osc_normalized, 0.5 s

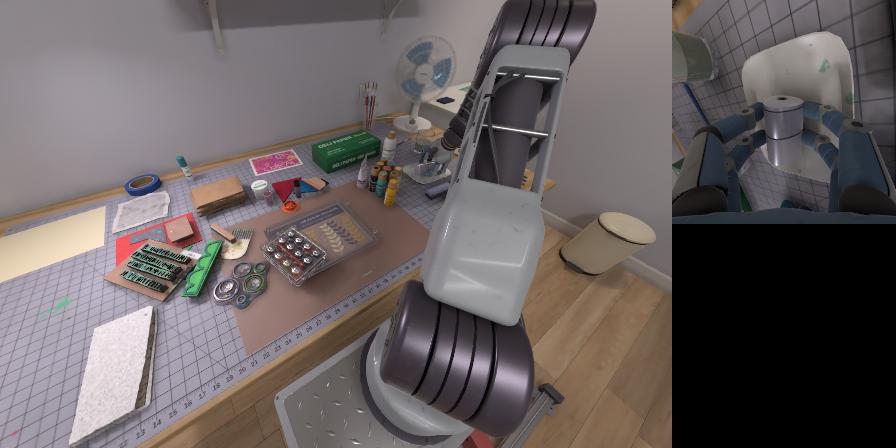R 793 -584 832, 43 -16 -89, -86 21 -46, 37, tips 18 -26 146, 18 27 146, -18 27 146, -18 -27 146. Base. Camera 297 149 1336, 59 -35 -73, -51 -86 0

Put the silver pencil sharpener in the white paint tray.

[0.000, 0.000, 0.000, 0.000, 0.000, 0.000, 0.31, 0.000, -0.201, 0.073, 0.000, 0.270, 0.116, 0.000, 0.276, 0.122, 0.000, -0.271, 0.115, 0.000, 0.000, 0.000]
